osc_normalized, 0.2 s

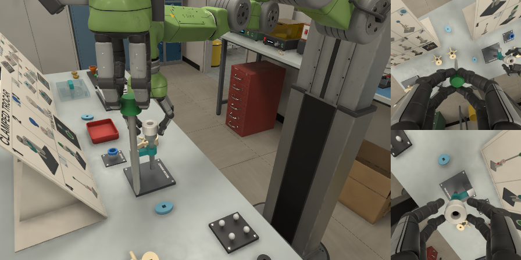R 561 -32 1027, 0 0 -100, 88 -47 0, 42, tips 19 -29 146, 18 29 146, -18 28 146, -18 -29 146. L 672 206 1227, 0 0 -100, -43 -90 0, 1, tips 19 10 145, 18 -7 145, -18 -5 145, -18 6 146. Base. Camera 770 550 1389, -44 -74 -52, -87 49 4

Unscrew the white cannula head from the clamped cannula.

[-0.003, -0.004, 0.010, -0.001, 0.001, -0.409, 0.33, 0.000, 0.000, 0.000, 0.000, 0.000, 0.000, 0.000, 0.000, 0.000, 0.000, 0.006, -0.001, 0.000, 0.000, 0.000, 0.000, 0.000, 0.000, 1.00, 0.000, 0.000, 0.000, 0.000, 0.000, 0.000, 0.000, 0.000, 0.000, 0.000, 0.000, 0.000, 0.000, 0.000, 0.000]
